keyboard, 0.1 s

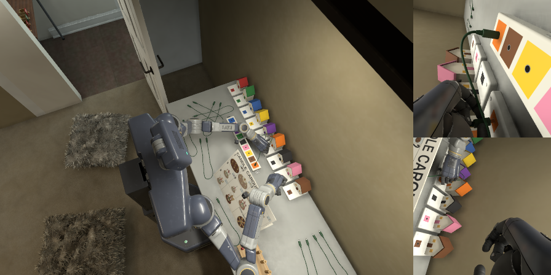R 321 1254 352, 64 76 -10, 14 1 99, 12, tips 17 28 106, 17 66 108, 6 44 74, -10 40 66, -21 39 60. L 344 1569 700, 65 74 17, -38 12 92, 1, tips 16 -34 106, 18 -56 109, 7 -44 63, -11 -43 56, -22 -42 51. Base. Camera 1607, -3 89 45, 100 3 0

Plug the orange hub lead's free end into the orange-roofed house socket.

L> x1
